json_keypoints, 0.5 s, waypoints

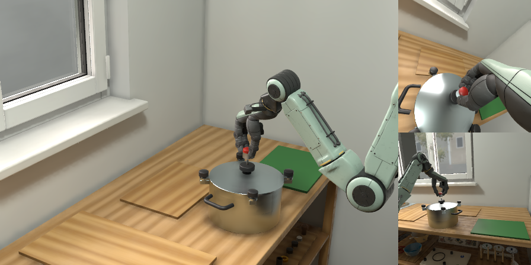R 549 65 1006, 0 0 -100, 96 -29 0, 20, tips 19 35 149, 31 74 150, 8 74 150, -13 51 68. Base. Camera -448 1210 1662, 67 -64 -37, -68 -73 2
{"arm": {"points": [548.2, 65.2, 1125.6, 529.6, 71.3, 1005.5, 567.5, 59.6, 1005.6], "thumb": [19.4, 34.8, 148.8], "index": [30.7, 73.5, 150.5], "middle": [8.0, 73.6, 149.9], "ring": [-13.4, 51.4, 67.6]}, "base": [0.0, 0.0, 0.000]}

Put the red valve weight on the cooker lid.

{"arm": {"points": [549.4, 64.0, 1116.9, 537.9, 67.9, 996.9, 561.5, 60.6, 996.9], "thumb": [20.6, 44.9, 146.6], "index": [29.6, 67.0, 148.7], "middle": [8.0, 70.0, 148.7], "ring": [-13.3, 51.1, 67.4]}, "base": [0.1, 0.0, 0.000]}
